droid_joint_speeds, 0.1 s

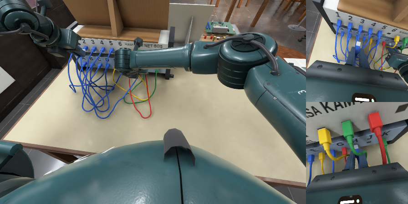R joints 90 -15 -109 62 -128 68 -88, 579 143 75, 70 0 -71, 0 -100 0, 13. L joints 117 75 -112 117 -109 63 -132, 504 342 191, 60 0 -80, 1 -100 1, 13. Torso joints 342. Base. Head 8 52. Camera 103 11 462, 61 9 -79, 14 -99 0

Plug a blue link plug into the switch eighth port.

[-0.02, -0.05, 0.01, -0.17, 0.04, -0.06, -0.12, 1.00, -0.01, 0.00, 0.00, -0.01, 0.00, -0.01, -0.01, 1.00, 0.000, 0.000, 0.000, 0.00, 0.00, 0.00]
